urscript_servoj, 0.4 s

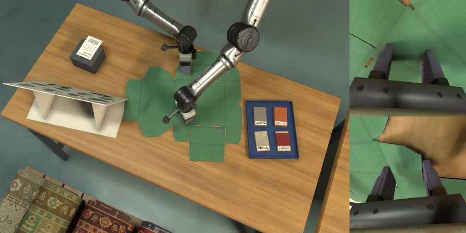R joints 43 17 -92 94 30 -72 152, 389 18 35, 23 10 -97, -88 -39 -26, 49. L joints 47 3 -52 35 39 -71 -11, 608 120 15, 0 0 -100, -59 -81 0, 49. Torso joints 499. Base. Camera 1171 370 1449, -35 -18 -92, -44 90 -1
servoj([0.7431, 0.2890, -1.6077, 1.6390, 0.5150, -1.2556, 2.6604]) # right
rq_move(121) # right
servoj([0.8180, 0.0585, -0.9138, 0.6138, 0.6889, -1.2455, -0.1880]) # left
rq_move(121) # left
set_torso([0.499])
set_base([0.000, 0.000, 0.0000])

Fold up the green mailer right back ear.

servoj([0.8228, 0.2688, -1.5762, 1.6608, 0.5557, -1.2928, 2.6535]) # right
servoj([0.8124, 0.0579, -0.9151, 0.6086, 0.6877, -1.2372, -0.1897]) # left
set_base([0.000, 0.000, 0.0002])
